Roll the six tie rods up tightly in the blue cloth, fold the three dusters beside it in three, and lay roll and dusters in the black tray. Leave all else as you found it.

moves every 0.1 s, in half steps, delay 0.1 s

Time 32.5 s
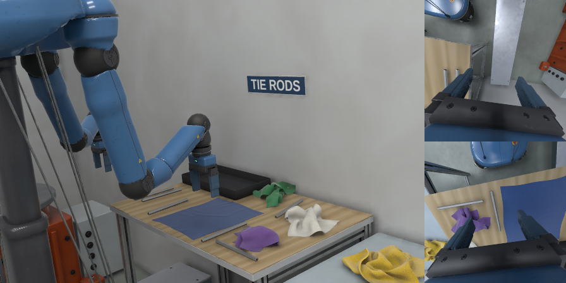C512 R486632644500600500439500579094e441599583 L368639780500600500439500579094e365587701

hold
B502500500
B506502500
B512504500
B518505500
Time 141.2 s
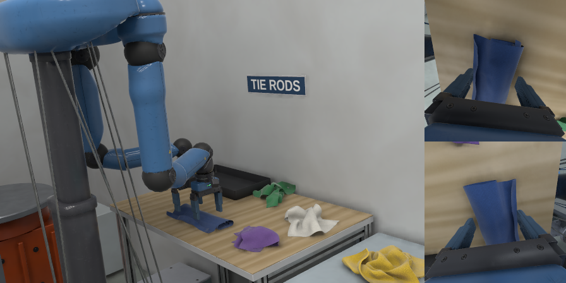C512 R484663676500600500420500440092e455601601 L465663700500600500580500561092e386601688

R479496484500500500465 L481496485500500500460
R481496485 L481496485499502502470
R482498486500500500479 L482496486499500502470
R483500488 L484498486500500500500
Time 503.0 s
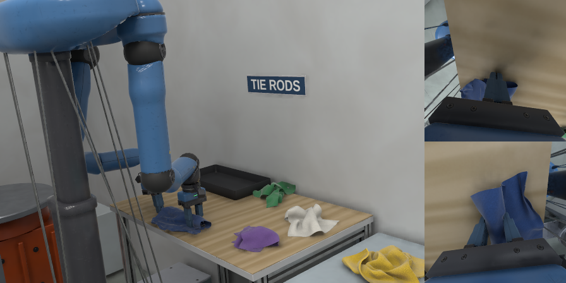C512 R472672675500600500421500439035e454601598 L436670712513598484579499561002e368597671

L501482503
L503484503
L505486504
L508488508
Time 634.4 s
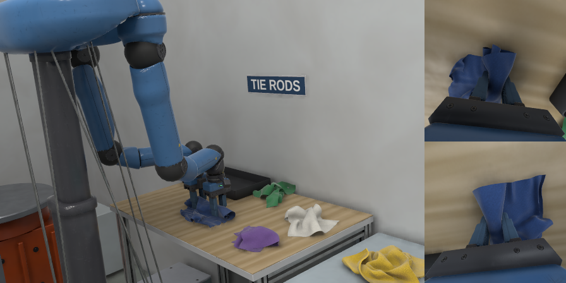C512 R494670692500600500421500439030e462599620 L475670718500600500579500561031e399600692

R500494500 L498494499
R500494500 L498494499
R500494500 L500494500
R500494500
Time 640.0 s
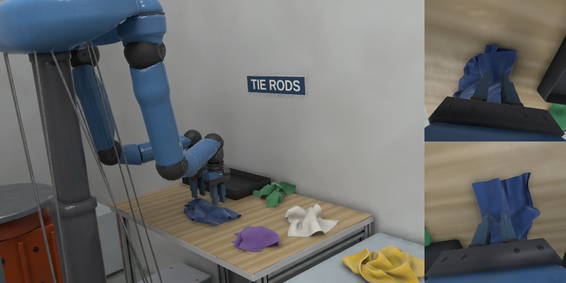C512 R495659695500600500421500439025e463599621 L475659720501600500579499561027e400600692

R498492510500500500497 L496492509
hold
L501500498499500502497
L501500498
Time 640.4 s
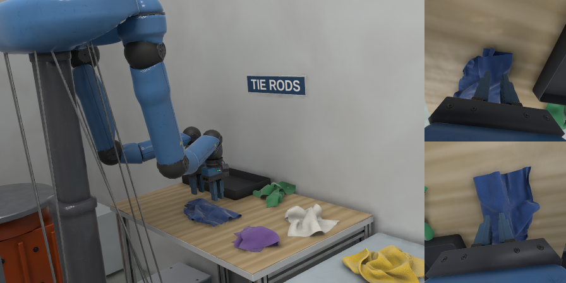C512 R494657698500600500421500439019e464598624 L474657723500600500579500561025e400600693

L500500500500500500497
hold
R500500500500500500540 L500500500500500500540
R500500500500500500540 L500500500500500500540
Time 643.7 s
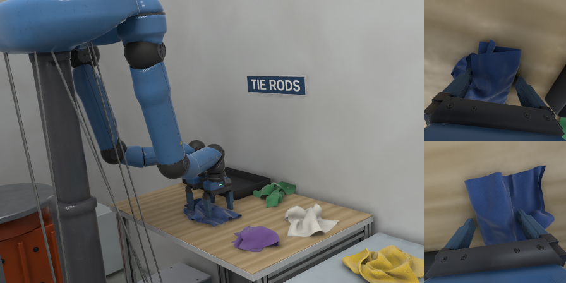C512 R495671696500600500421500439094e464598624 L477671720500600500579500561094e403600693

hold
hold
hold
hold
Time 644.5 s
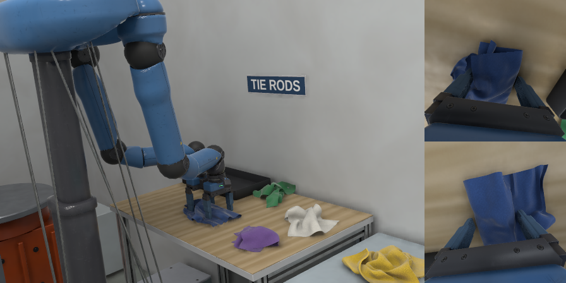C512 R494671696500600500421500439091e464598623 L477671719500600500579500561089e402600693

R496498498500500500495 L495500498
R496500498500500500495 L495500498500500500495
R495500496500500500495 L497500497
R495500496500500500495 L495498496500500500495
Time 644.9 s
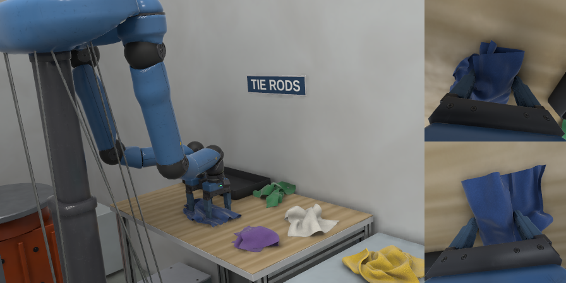C512 R494671696500600500421500439081e463599623 L476671719500600500579500561079e401600693

R497500497500500500495 L495498496
R497500497500500500495 L495500496500500500495
R496500498500500500495
R498500499500500500495 L498500499500500500495
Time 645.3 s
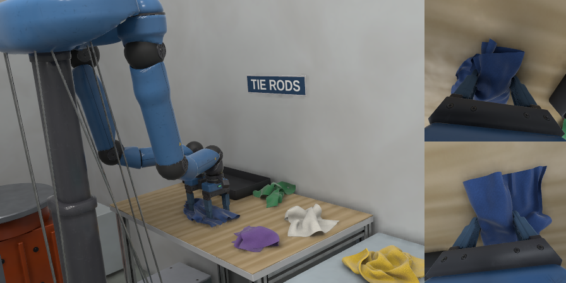C512 R493671695500600500421500439072e463599622 L475671718500600500579500561069e400600692

R500500500499500502495
R500498500499500502495 L500500500500500500495
hold
R500500500500500500495 L500500500500500500495
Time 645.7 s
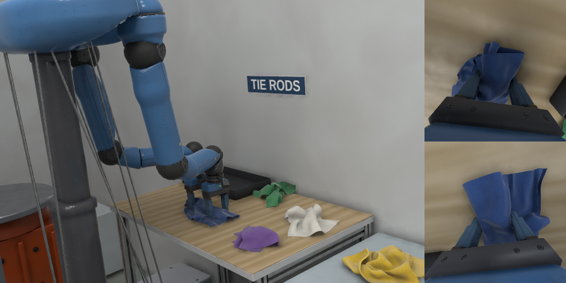C512 R493671695500600500421500439064e463599622 L475671718500600500579500561061e400600692

hold
hold
R500500500501500498495
hold
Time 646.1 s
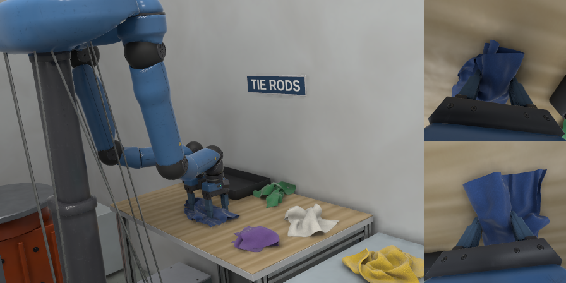C512 R493671695500600500421499439062e463599622 L475671718500600500579500561059e400600692

R500500500500500500505
hold
hold
hold
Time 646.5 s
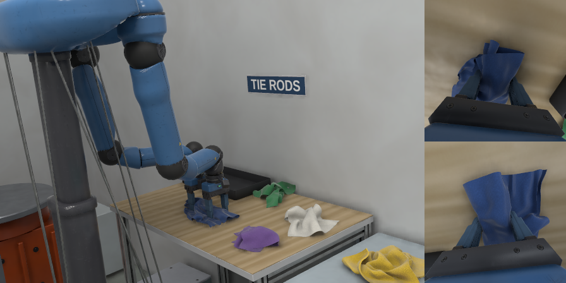C512 R493671695500600500421500439062e463599622 L475671718500600500579500561059e400600692

hold
L498502499
hold
R500502500500500500505
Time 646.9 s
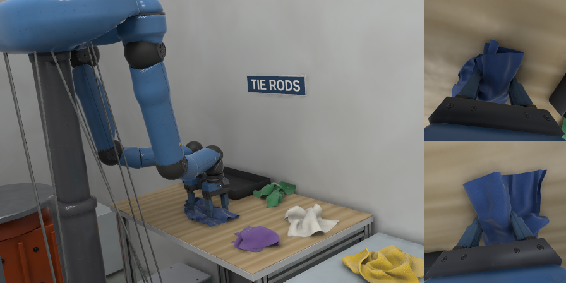C512 R493671695500600500421500439062e463599622 L475671718500600500579500561059e400600692

R498500499 L498502499500500500505
R498498499 L498498499
R498496499 L498496499
R498496499500500500505 L498496499500500500505
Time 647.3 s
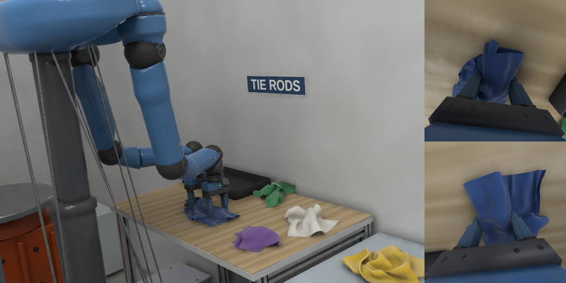C512 R493670695500600500421500439061e463599622 L475670718500600500579500561057e400600692

R499498497500500500505 L498498499500500500505
R500496500500500500505 L500494500500502500505
R500494500500500500505 L501494498500502500505
R498496499500500500505 L501498498500500500500
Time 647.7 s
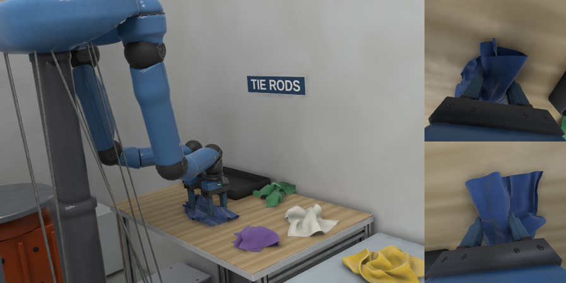C512 R493670695500600500421500439052e463599622 L475670718500600500579500561049e399600692

R498502499500500500505 L498500499
R499506497500500500506 L498504499
R497508497 L498506499500500500506
R497510497 L498508499
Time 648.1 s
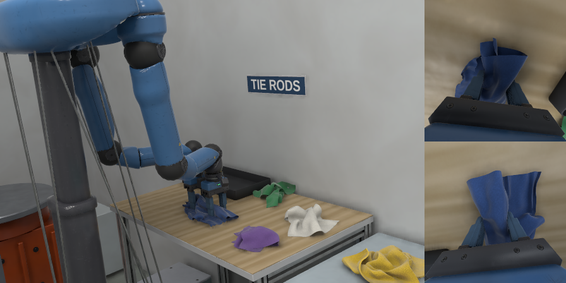C512 R493670695500600500421500439048e463599621 L475670718500600500579500561048e399600692

R497510497 L498510499
R497510497
hold
hold
R497506497 L496504498
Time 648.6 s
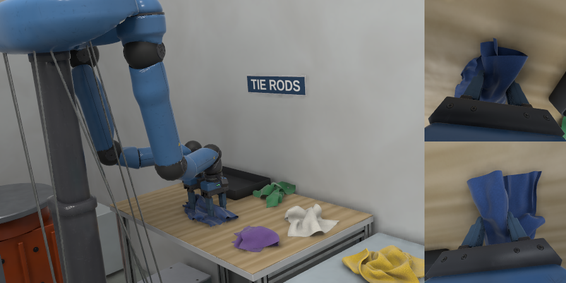C512 R492670695501600501421501439049e463599621 L475670718501600500579499561049e399600692

R497502497499500502505 L496502498499500502505
R497500497499500502500 L496498498
R497498497 L496496498
R497496497499500502505 L497494497
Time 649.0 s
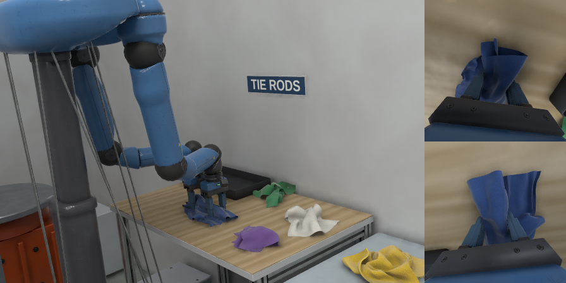C512 R492670694501600500421501439048e462599621 L474670717500600500579500561048e399601692

R497496497500500500505 L496494498500500500505
R499496497500500500505 L498494499
R499498497499500502505 L498496499500500500505
R498500499499500502505 L500500500500500500505
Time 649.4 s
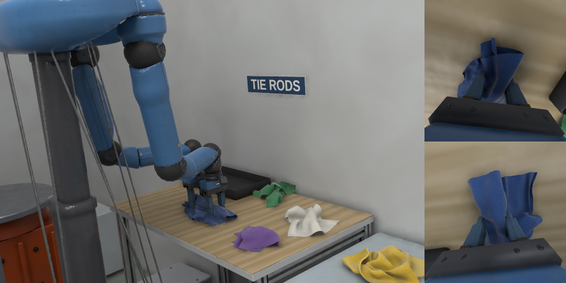C512 R492668694500600500421501439044e462599620 L474668717500600500579500561044e399600691

R498504499499500502506 L500504500500500500506
R501500503500500500500
hold
hold
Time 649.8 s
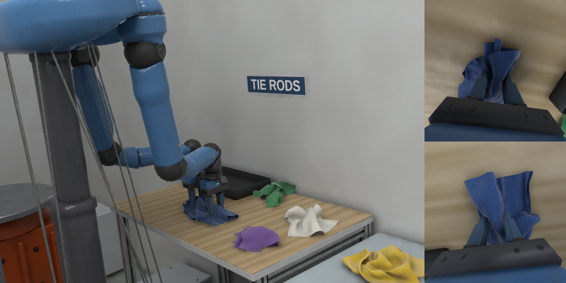C512 R492668694500600500421500439036e462599620 L474668717500600500579500561036e398601691

hold
R500500500
hold
hold
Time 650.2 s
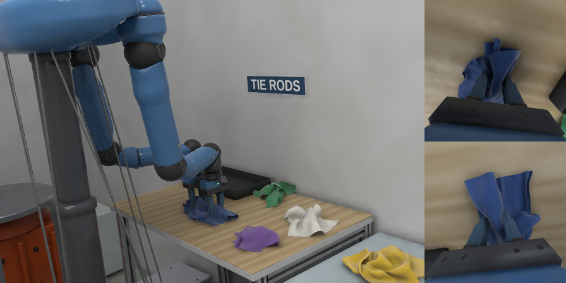C512 R492668694500600500421500439036e462599620 L474668717500600500579500561036e398601691

hold
R502500501500500500516 L502500501500500500516
R504500502500500500532 L504500502500500500532
R505500504 L505500504
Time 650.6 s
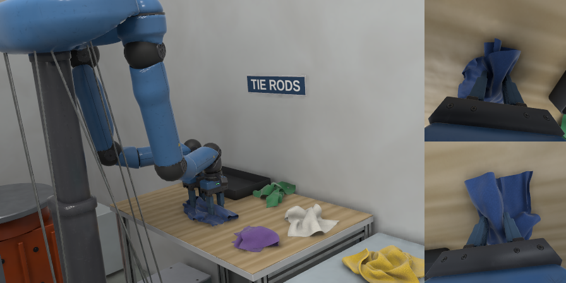C512 R492668694500600500421500439036e462599620 L474668717500600500579500561036e398601691

R505502504 L505502504
hold
R502500501
R500504500 L500504500
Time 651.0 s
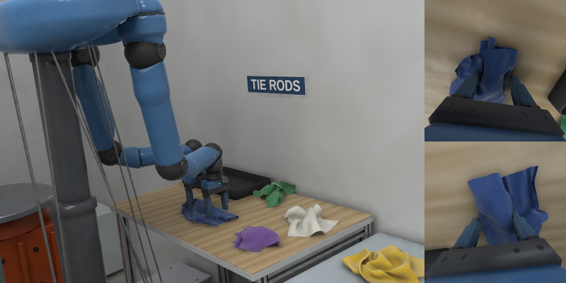C512 R493669695500600500421500439068e463599621 L475669718500600500579500561068e399600692

R500510500 L500510500
R500514500 L500512500
R500512500 L500512500
R500508500 L500508500
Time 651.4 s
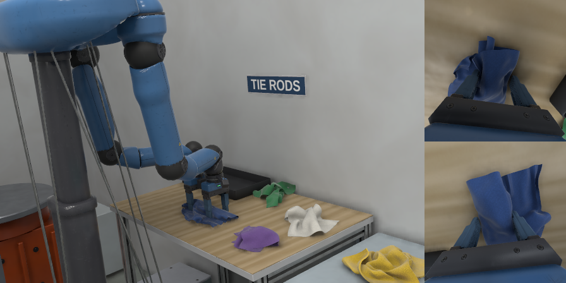C512 R493671695500600500421500439068e463599622 L475671718500600500579500561068e400600692

hold
hold
hold
hold
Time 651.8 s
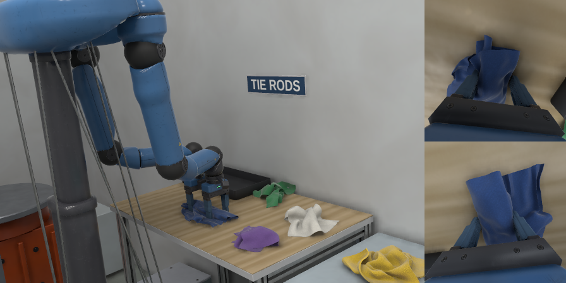C512 R493672695500600500421500439068e463599622 L475672718500600500579500561068e400600692

R498500499500500500495 L500500500500500500495
L498500499
R499500497
L499498497500500500495
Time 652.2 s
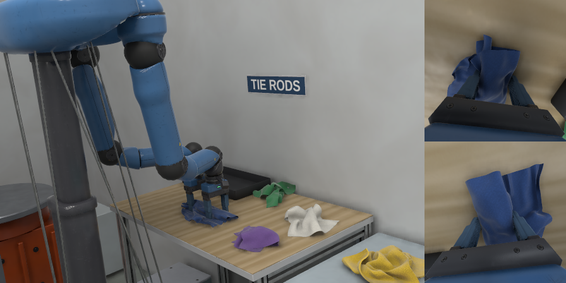C512 R492672695500600500421500439068e463599622 L474672718500600500579500561063e400600692

R497500497500500500495 L499498497
L496500498500500500495
R498500499500500500495
R498498499 L498500499500500500495
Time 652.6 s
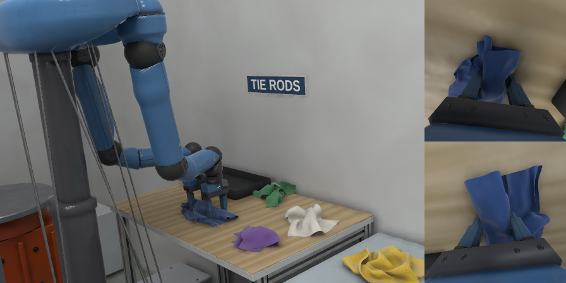C512 R492672694500600500421500439054e463599621 L474672717500600500579500561053e399600692

R496500498500500500495
L499500497500500500495
R498500499500500500495
L500500500500500500495
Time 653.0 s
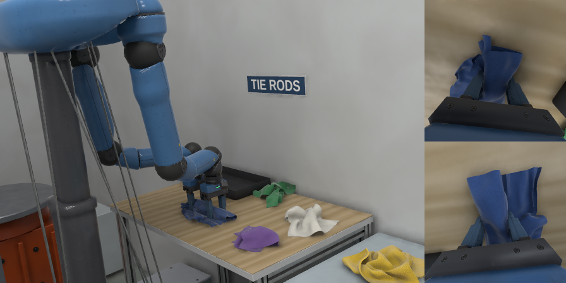C512 R492672694500600500421500439050e462599621 L474672717500600500579500561049e399600691

R500500500500500500495
hold
hold
hold
R498498499 L500498500
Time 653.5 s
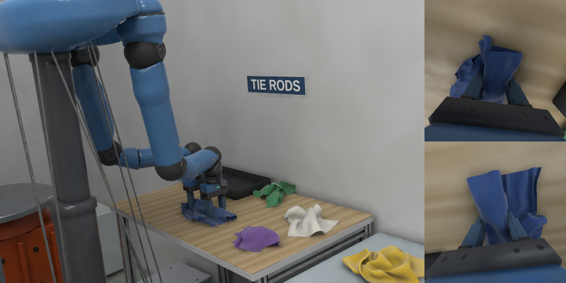C512 R492672694500600500420500440049e462599621 L474672717500600500579500561049e399600691

R498496499 L498496499
R498494499 L498496499
R498494499 L499494497500500500505
R497494497
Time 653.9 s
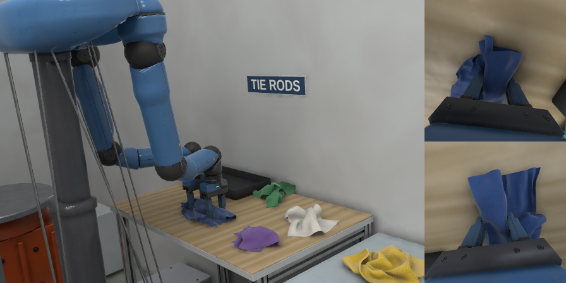C512 R491671694500600500420500440049e462599620 L473671717500600500579500561048e398601691

R497496497500498500495 L498498499500500500505
R498496499500500500495 L498496499500500500505
R500496500 L498496499500500500505
R500498500500500500495 L498496499500500500505
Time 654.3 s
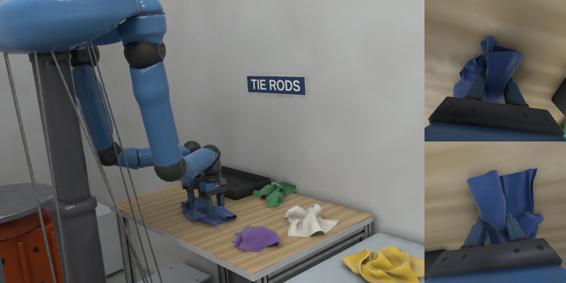C512 R491670693500600500420500439040e462599620 L473670717500600500579500561039e398601691

R498498499500500500495 L498498499500500500505
L498500499500500500505
R500500500500500500495 L500500500500500500505
L500502500
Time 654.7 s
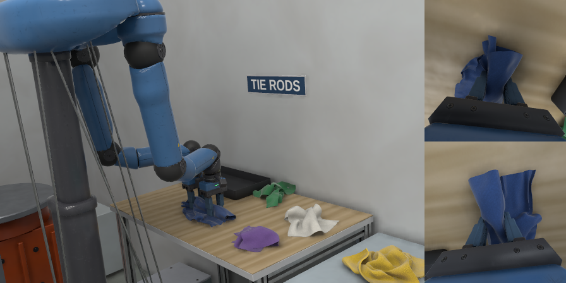C512 R491669693500600500420500439038e462599619 L473669716500600500579500561037e398601691

hold
hold
R500500500500500500510
R500500500500500500506
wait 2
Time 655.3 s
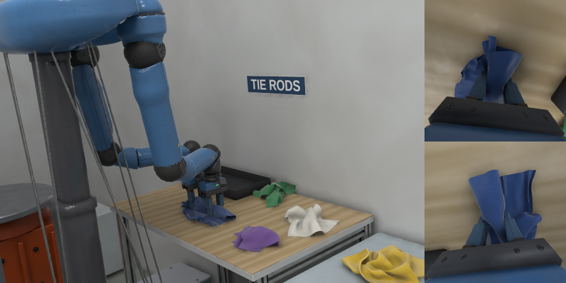C512 R491669693500600500421500439038e462599619 L473669716500600500579500561037e398601691

hold
hold
hold
hold
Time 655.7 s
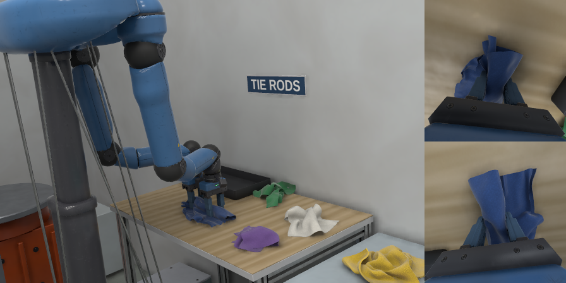C512 R491670693500600500420500439044e462599619 L473669716500600500579500561038e398601691

hold
hold
hold
hold
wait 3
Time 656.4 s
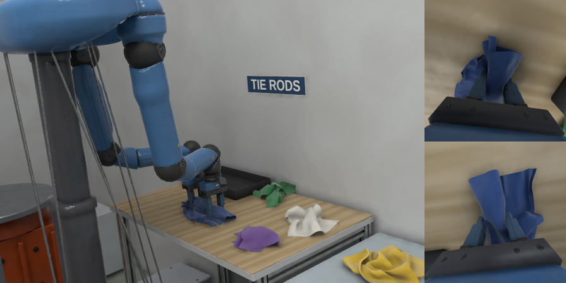C512 R491670693500600500420500439044e462599620 L473669716500600500579500561038e398601691

hold
hold
hold
hold
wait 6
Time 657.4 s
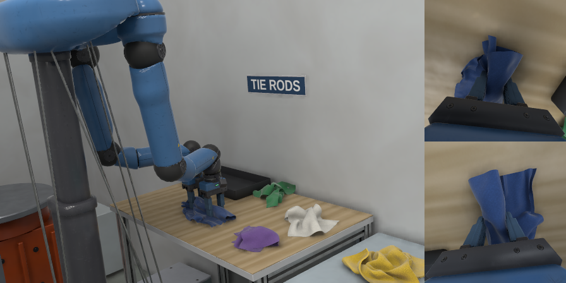C512 R491670693500600500420500439044e462599620 L473669716500600500579500561038e398601691

hold
hold
hold
hold
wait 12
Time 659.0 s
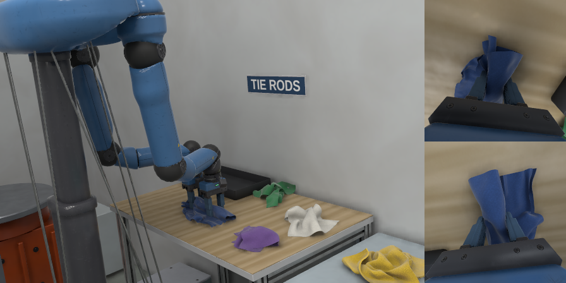C512 R491670693500600500420500439044e462599620 L473669716500600500579500561037e398601691

hold
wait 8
R500502500
R500506500
R500508500
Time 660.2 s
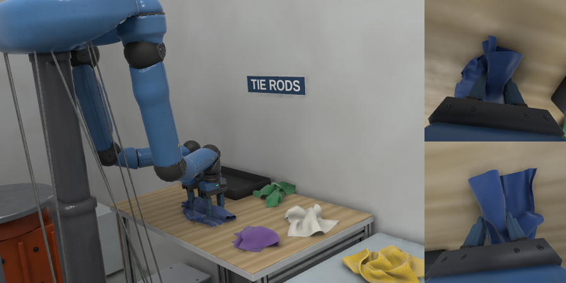C512 R491670693500600500420500439044e462599620 L473669716500600500579500561037e398601691

R500508500
R500506500
R500502500500500500497
R500500500500500500509
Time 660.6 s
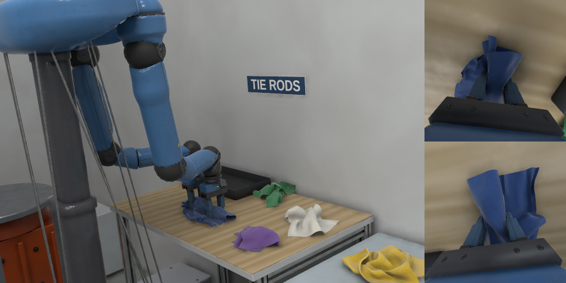C512 R491671693500600500420500439044e462599620 L473669716500600500579500561037e398601691

R500500500499500502490
hold
hold
R500500500500500500504 L500500500500500500505
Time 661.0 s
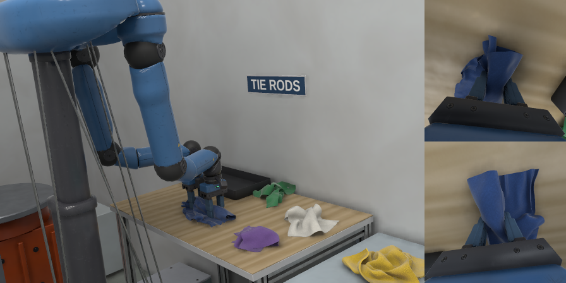C512 R491671693500600500421500439039e462599620 L473669716500600500579500561037e398601691

hold
hold
hold
R500500500500500500495
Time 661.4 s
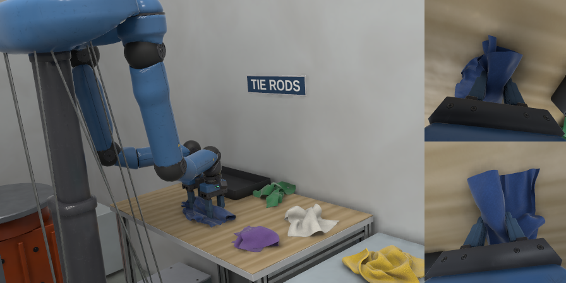C512 R491671693500600500421500439044e462599620 L473669716500600500579500561037e398601691

hold
hold
R500500500500500500495
hold
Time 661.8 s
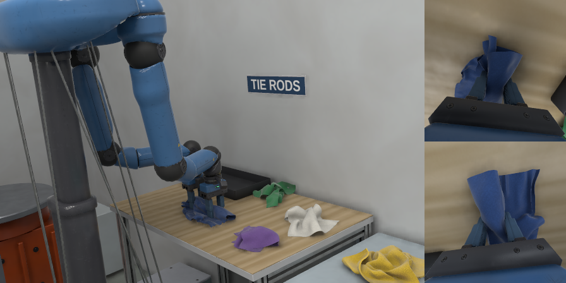C512 R491671693500600500421500439040e462599620 L473669716500600500579500561037e398601691

R498502499500500500495
hold
hold
hold
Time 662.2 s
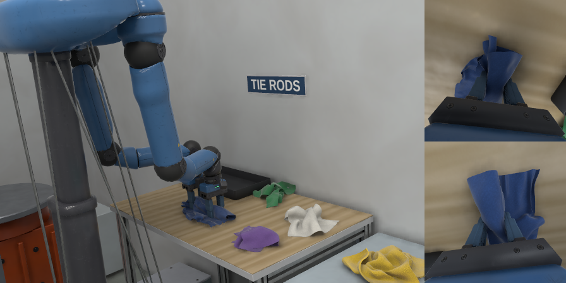C512 R491671693500600501420500439039e462599620 L473669716500600500579500561037e398601691

L500504500
L500506500
L500506500
R500500500 L500508500499500502510
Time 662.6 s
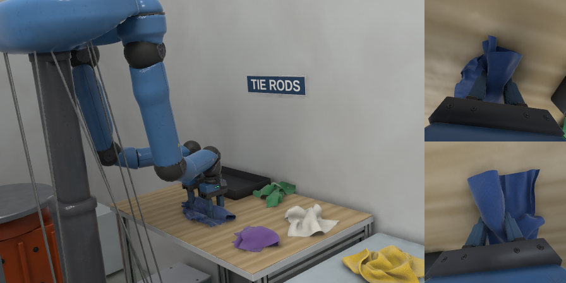C512 R491671693500600501420500439039e462599620 L473670717500600500579500561038e398601691

L498506499
L498506499500500500500
hold
L502498501500500500509
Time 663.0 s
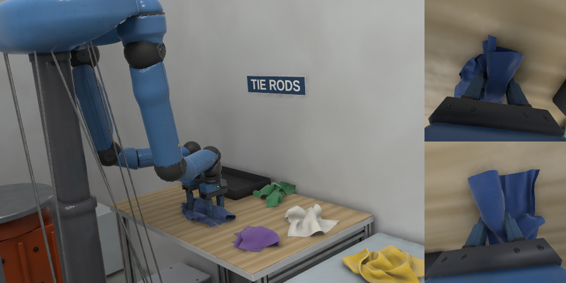C512 R491671693500600500420500439039e462599620 L473671716500600500579500561048e398601691

hold
L500496500500500500509
hold
L500496500
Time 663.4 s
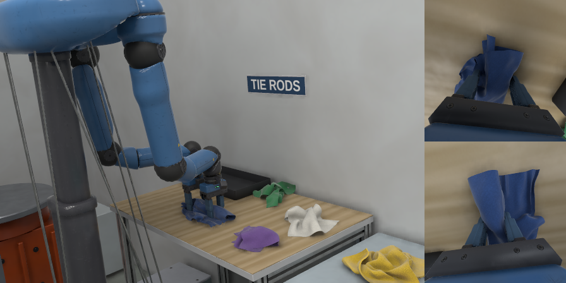C512 R491671693500600500421500439039e462599620 L473670716500600500579500561066e398601691

L499484502
L497470501
L497462501
L497460503500500500497
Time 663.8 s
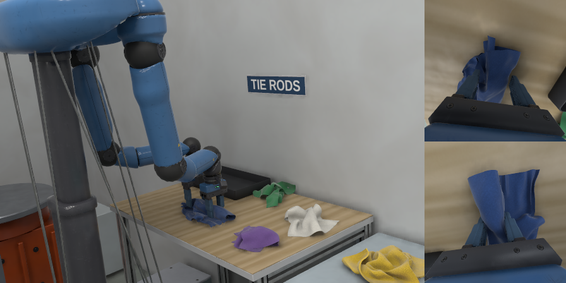C512 R491671693500600500421500439039e462599620 L473665717500600500579500561066e397601691

L493462501
R500502500500500500505 L486466496
L475478487
R500502500500500500505 L464490477500500500495
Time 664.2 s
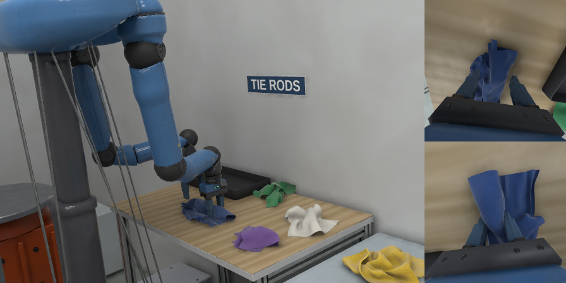C512 R491671693500600501421500439039e462599620 L470657716500600500579500561062e395601690

L459498473500500500495
R498502499498500499505 L460504476500500500495
L469514482500500500495
R500502500499500502500 L480522487499500502495
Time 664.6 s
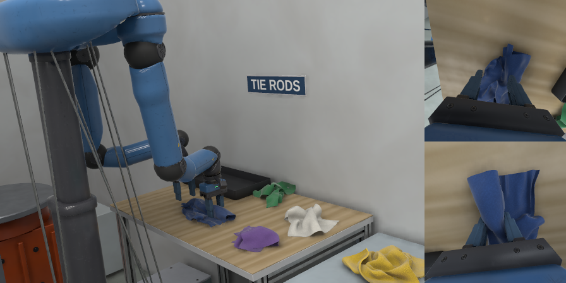C512 R491671693501600500420501439038e462599620 L462658711500600500579499561053e386601687

R501502498 L489526491499500502495
L494526495500500500495
L497516497500500500495
R498502499 L498504499500500500495
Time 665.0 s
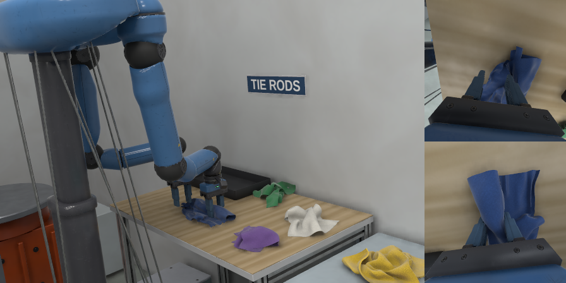C512 R491671693500600500420500439038e462599620 L459663709500600500579500561046e383601686

L500500500498500499495
L500500500498500499495
L500498500500500500495
L500498500500500500495
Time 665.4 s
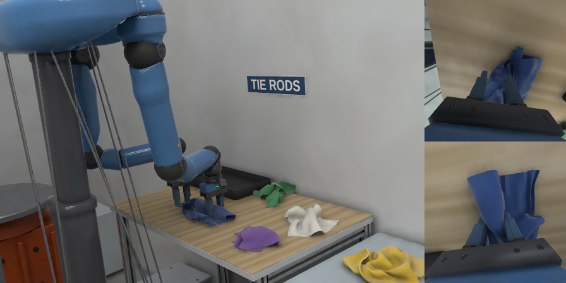C512 R491671693500600500420500439038e462599620 L459663709500600500579500561032e383601686

L500504500500500500494
L501512498
L501518498
L503520499
